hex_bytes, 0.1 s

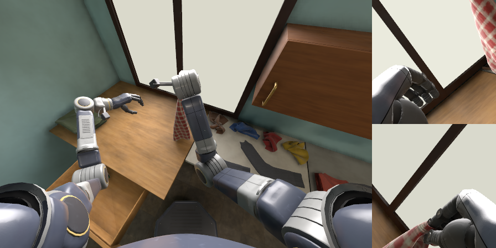R -6 354 475, 1 93 37, 3 -37 93, 0, tips 16 42 126, 23 52 126, 4 52 128, -13 47 121, -28 49 110. L -269 497 501, 41 87 28, -60 49 -63, 42, tips 15 -19 124, 21 -75 125, 4 -75 125, -12 -76 121, -28 -78 109. Base. Head 0 52. Camera 1528, 0 79 61, 100 0 0

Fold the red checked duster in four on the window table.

84B7F97A17D98017FAFFF8008008008008008008008008008008008008008008007FB8727EA828818805914800800800800800800800800800800800800800800800800800800800800
